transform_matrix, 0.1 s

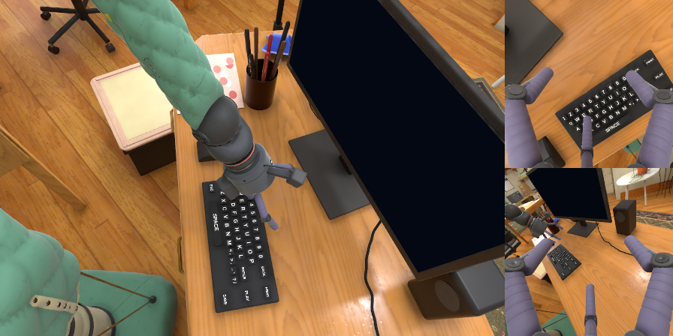R 628 -185 296, 36 91 -21, 92 -32 20, 102. L 567 260 121, 48 -18 -86, 4 -97 22, 102. Camera 497 15 727, 3 47 -88, 100 5 6
right matrix: -0.112 0.925 0.363 0.628 0.270 -0.324 0.907 -0.185 0.956 0.200 -0.213 0.296; gripper: 0.102
left matrix: 0.878 0.042 0.477 0.567 0.142 -0.974 -0.176 0.260 0.457 0.222 -0.861 0.121; gripper: 0.102

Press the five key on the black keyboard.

right matrix: -0.114 0.925 0.363 0.628 0.269 -0.323 0.907 -0.185 0.956 0.201 -0.212 0.296
left matrix: 0.901 0.128 0.414 0.581 0.205 -0.968 -0.147 0.255 0.382 0.217 -0.898 0.091
